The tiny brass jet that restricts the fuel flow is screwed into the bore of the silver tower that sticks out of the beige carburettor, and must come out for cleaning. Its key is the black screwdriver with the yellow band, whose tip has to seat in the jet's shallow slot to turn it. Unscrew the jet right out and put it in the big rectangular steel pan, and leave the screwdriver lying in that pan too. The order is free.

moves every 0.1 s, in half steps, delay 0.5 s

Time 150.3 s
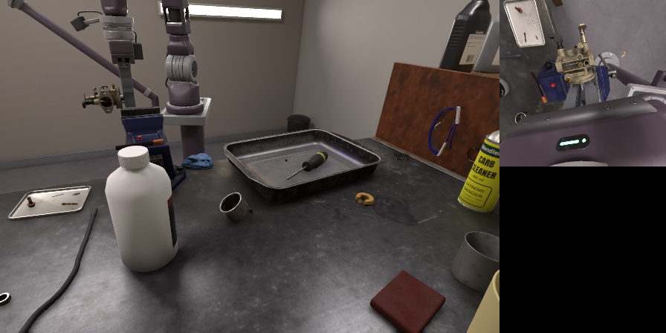C527 R425549426499600500461500592011e445449476

hold
hold
R498508501498500501500
R497520499496498501500
R497538499
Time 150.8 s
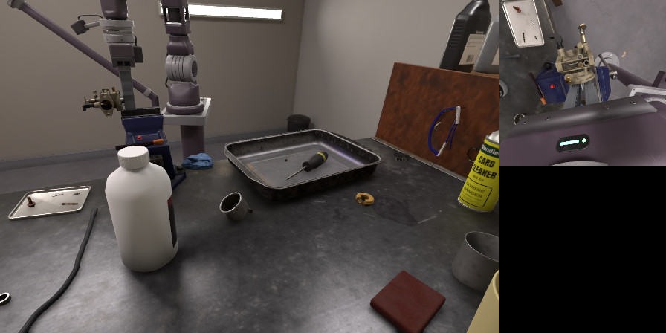C527 R425550426499600500461500592011e445449475

R499548498497496503500
R499550498495496504500
R500544500
R503534501
R505524502498500501500
R510512504
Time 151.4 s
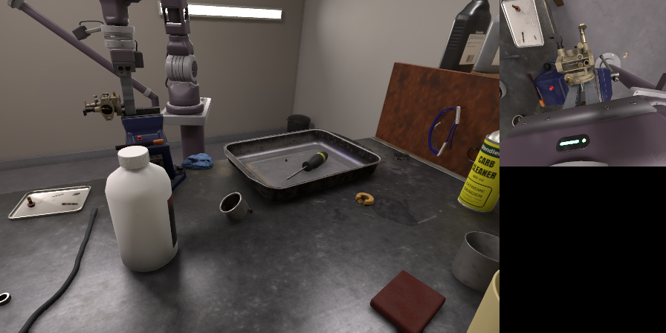C527 R425555426499600498460501592011e444450471

R513504506
R513500506
R510500503
R505498502
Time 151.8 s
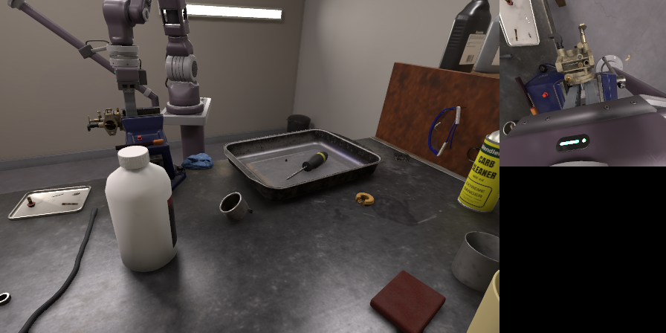C527 R425564426498600496458502591011e444451466

hold
hold
hold
hold
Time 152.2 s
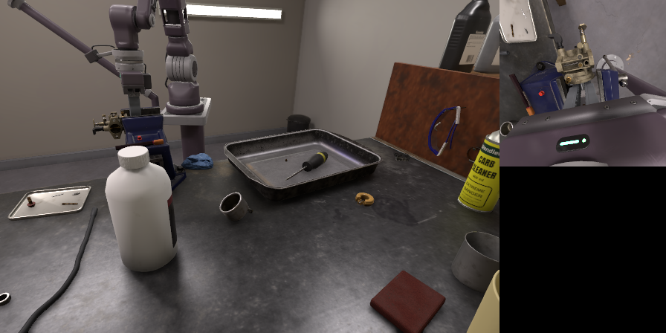C527 R428565427498600496458503591011e444451467

hold
hold
R498500501
R499500503
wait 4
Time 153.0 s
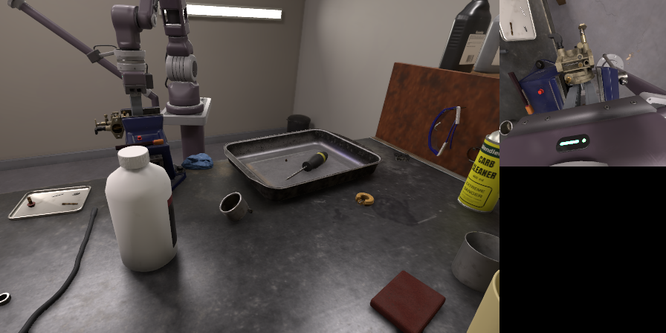C527 R428565427498600496458503591011e444451467

hold
R500498500
R503498501
R505498502
R508500503
R508500503
R506498504502500499500
R505498502
R505498502
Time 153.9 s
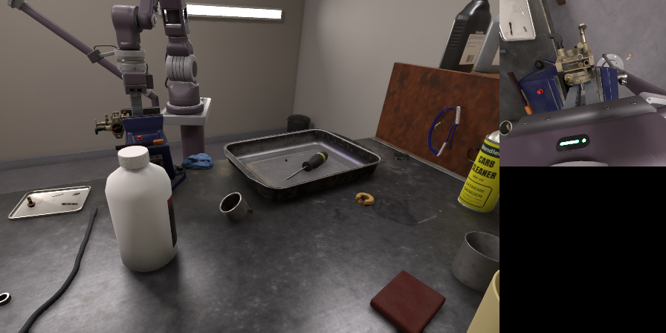C527 R428565428498600496458503591011e445450468

R505500502
R505498502
R505498502
R505498502
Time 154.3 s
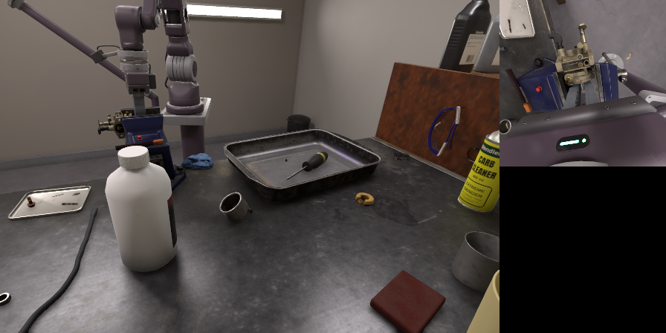C527 R430565429498600497458502591011e445450468

R508500503
R510500503
R497498499
hold
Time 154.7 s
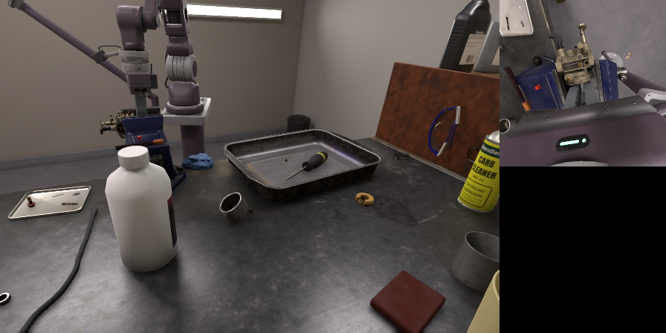C527 R431565429498600497458502591011e445450469

hold
hold
hold
hold
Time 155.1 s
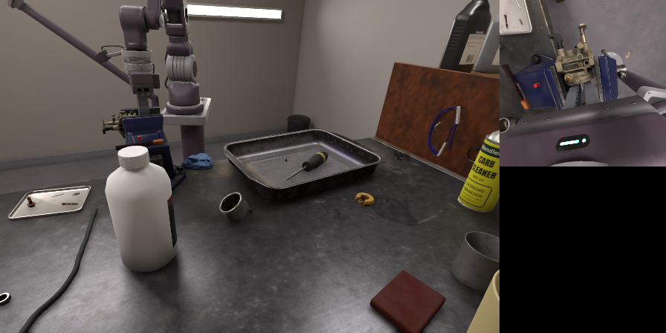C527 R432565430498600497459502591011e446450469

R497500497
R494500496
R495498498
hold
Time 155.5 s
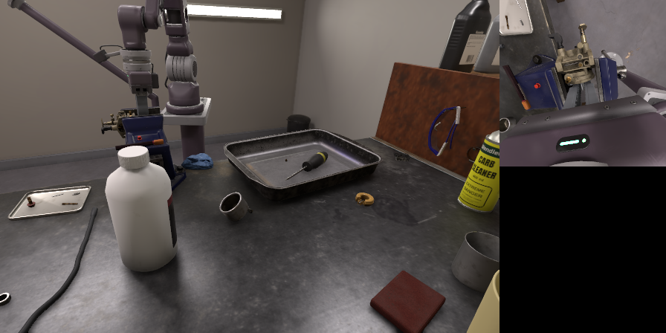C527 R431565429498600497458502591011e445450469

hold
hold
hold
hold
hold
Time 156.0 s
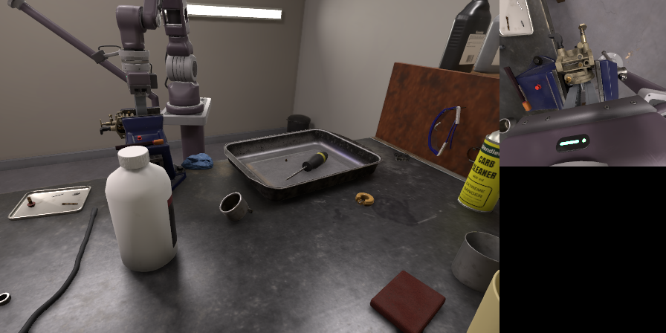C527 R430565429498600497458502591011e445450468

R500500500
R503500501498500501500
R505500502
R507498501
R507498501
R508498503
R508498503
R510498503
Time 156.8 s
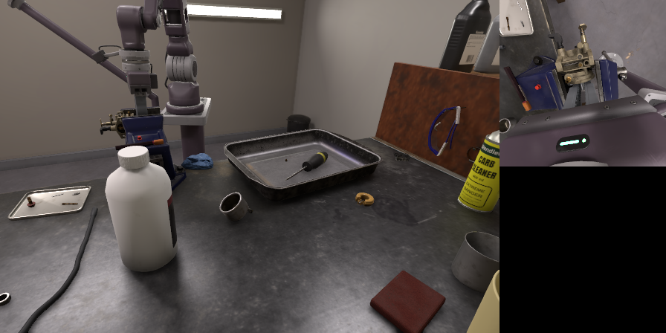C527 R431565429498600496458503591011e445450469

R500498500500500500500
hold
hold
hold
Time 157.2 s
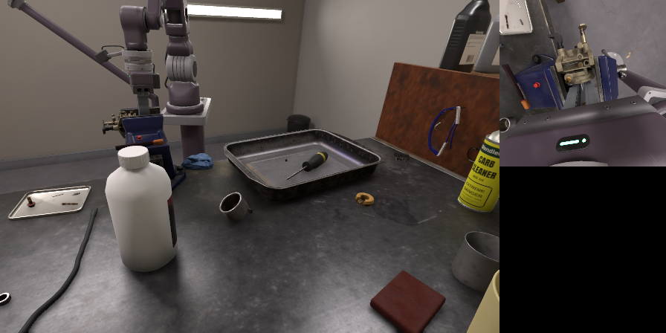C527 R432565429498600496459503591011e446450469

hold
hold
R499500498499500503500
R499502498498498501500
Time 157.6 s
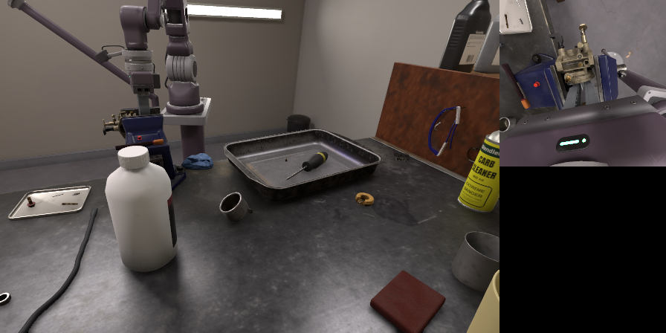C527 R432565429498600496459503591011e446450469

R501504497
R504502499498498501500
R504500500
R500498500500500500500
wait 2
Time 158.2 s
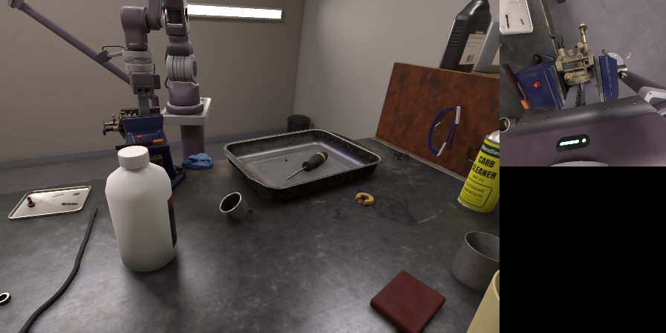C527 R432566429498600496458503591011e446450469

R500500500498498501500
hold
hold
R499498498
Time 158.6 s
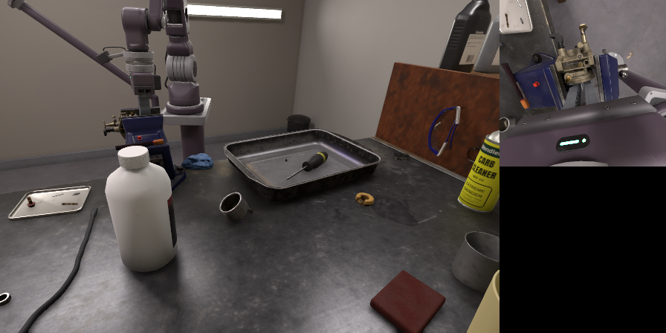C527 R432566429498600496458503591011e446450469

R497496499
hold
hold
hold
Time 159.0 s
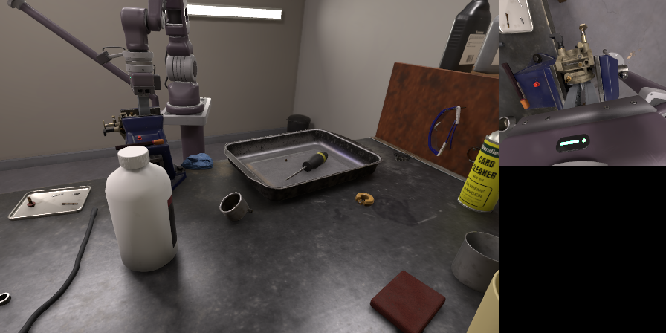C527 R432566429498600495458504591011e446450469

hold
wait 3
R503500501
hold
R503498501
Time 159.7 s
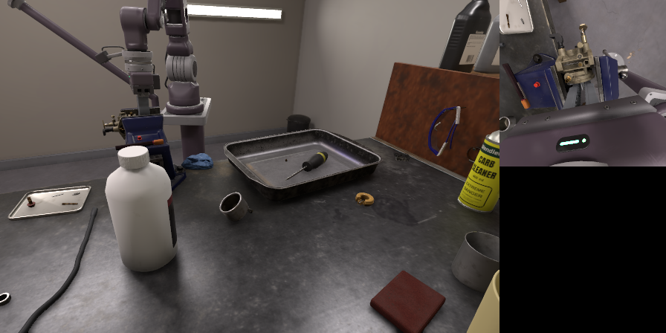C527 R432566429498600495458504591011e446450469

hold
hold
hold
hold
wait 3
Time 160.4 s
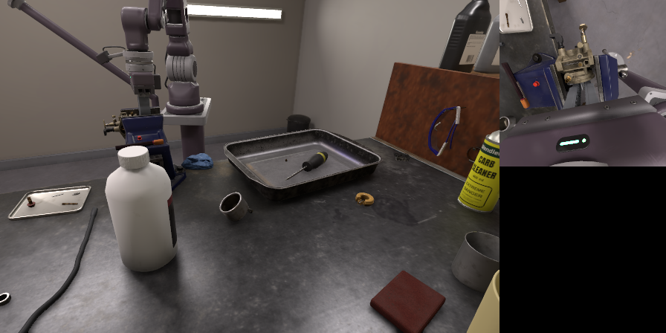C527 R432566429498600495458504591011e446450469

R501500502
hold
R503500503
R505498502
R505498502
R505500502
R505500502
R506498504
R508498503
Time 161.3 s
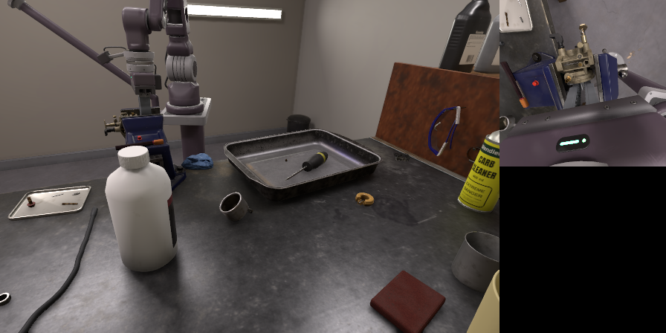C527 R433566430498600495458504590011e446450470

R508500503
R505500502
R505498502
R507498501
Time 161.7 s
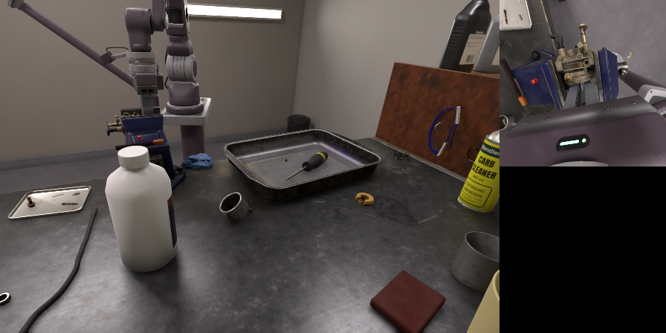C527 R434566430498600495458504590011e446450470

R505498502
hold
hold
R500500500
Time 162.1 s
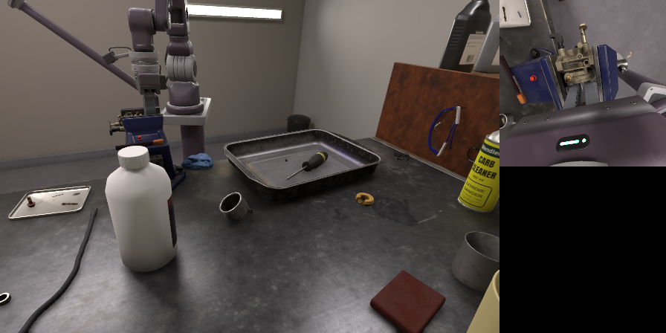C527 R435566431498600495458504590011e447450471

hold
hold
R500500500
hold
R500500500
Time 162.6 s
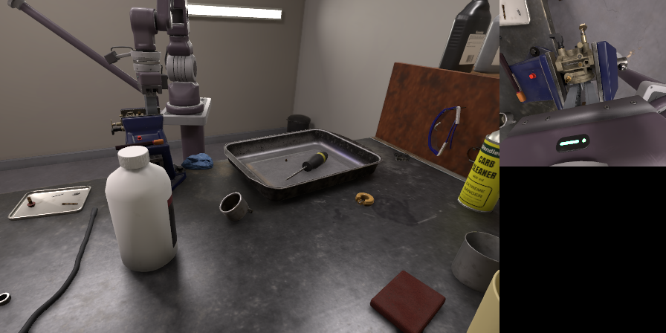C527 R436566431498600495458504590011e447450471

hold
hold
R500502500500500500510
R500502500500500500506
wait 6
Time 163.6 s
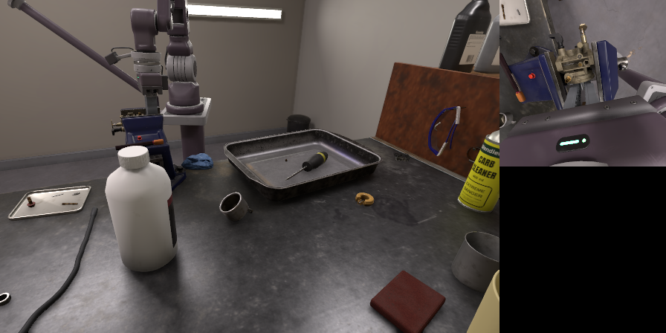C527 R436567431498600495458504590013e447450471

hold
hold
R500496500
R500486500
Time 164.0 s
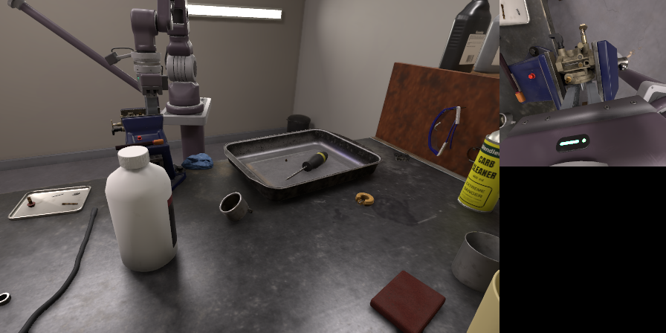C527 R436567431498600495458504590017e447450471

R500472500
R500456500
R500440500
R499422498
R500412500500500500540
R500406500500500500540
R501416502500500500540
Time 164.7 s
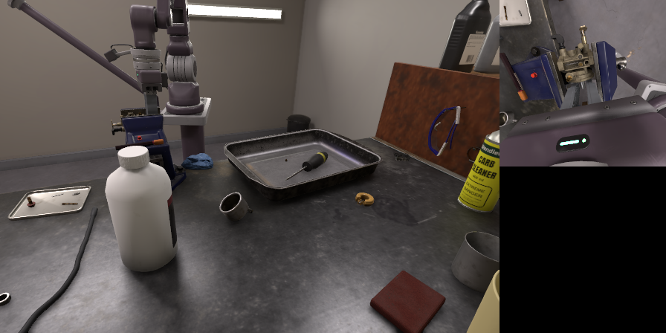C527 R436561431498600495458504591017e447449476

R501438502502500499540
R500464500502500499522
hold
hold
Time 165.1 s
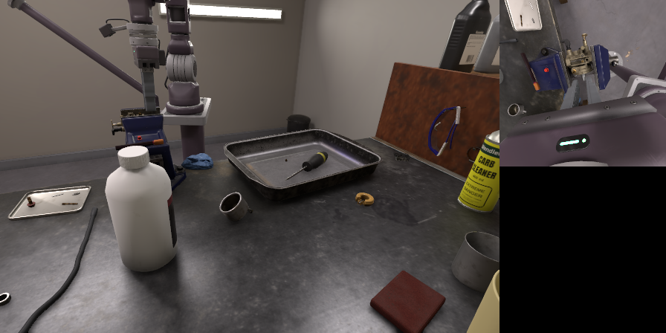C527 R436544431498600494458504590017e447448489

hold
hold
hold
hold
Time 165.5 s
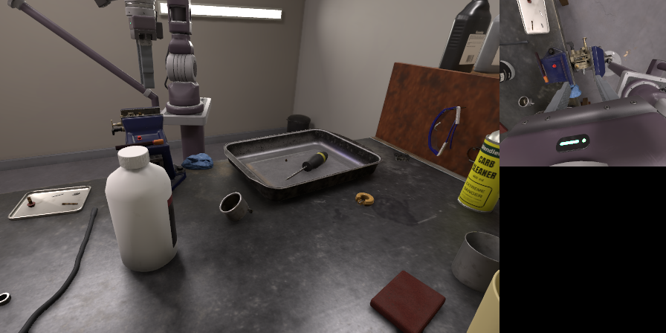C527 R436535431498600495458504590057e447448493

hold
hold
hold
hold
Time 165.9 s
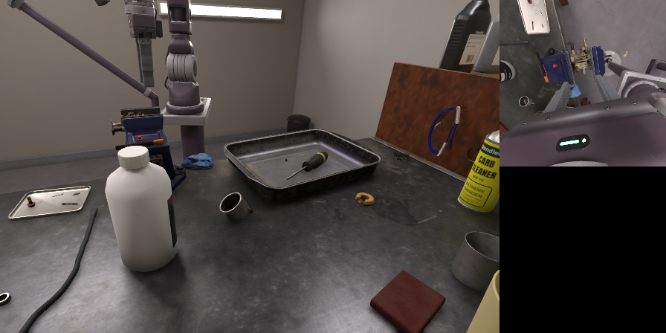C527 R436535431498600495458504590060e447448493

hold
hold
hold
hold
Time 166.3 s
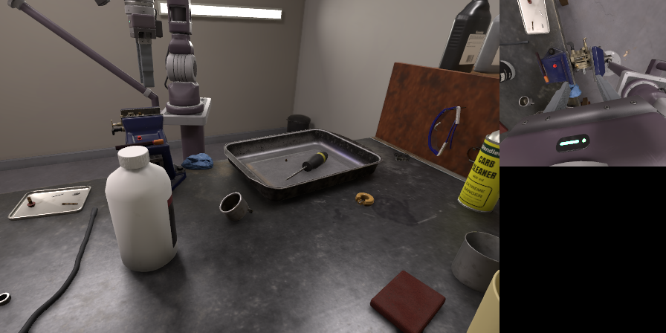C527 R436536431498600495458504590060e447448493

hold
hold
hold
hold
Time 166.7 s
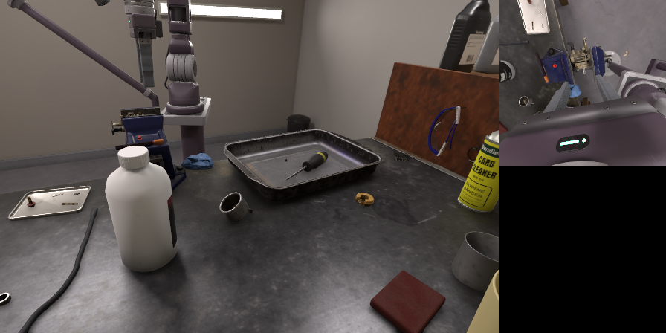C527 R436536431498600495458504590060e447448493

done
